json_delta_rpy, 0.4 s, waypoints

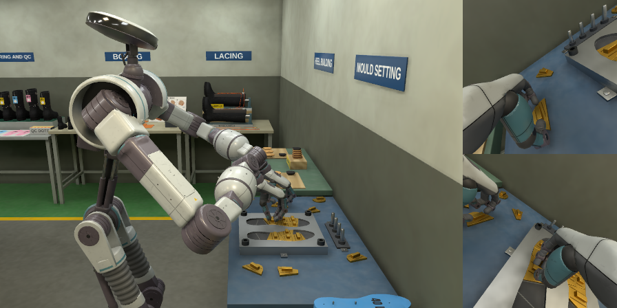R 583 69 874, -1 -1 -100, 100 3 -1, 6, tips 21 45 152, 34 71 154, 8 71 154. L 640 307 833, 1 0 -100, -100 1 -1, 23, tips 24 -28 133, 25 -88 135, 8 -54 93. Base. Camera 439 -1426 1547, -2 97 -26, 100 1 -1

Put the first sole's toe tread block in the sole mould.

{"right": {"position": {"x": 0.1, "y": 0.0, "z": -0.3}, "rotation": {"roll": -0.1, "pitch": 0.0, "yaw": 0.0}, "grip": 0.00, "thumb": {"thumb_x": 2.5, "thumb_y": 25.9, "thumb_z": -10.0}, "index": {"index_x": -2.6, "index_y": -13.5, "index_z": -5.1}, "middle": {"middle_x": -0.4, "middle_y": -11.8, "middle_z": -5.5}}, "left": {"position": {"x": 0.0, "y": 0.6, "z": -6.0}, "thumb": {"thumb_x": 0.2, "thumb_y": 0.5, "thumb_z": -0.7}, "index": {"index_x": 0.0, "index_y": -0.2, "index_z": 0.1}, "middle": {"middle_x": 0.0, "middle_y": 0.0, "middle_z": 0.1}}, "base": {"forward": -0.1, "left": 0.1, "turn_left": 0.0}}
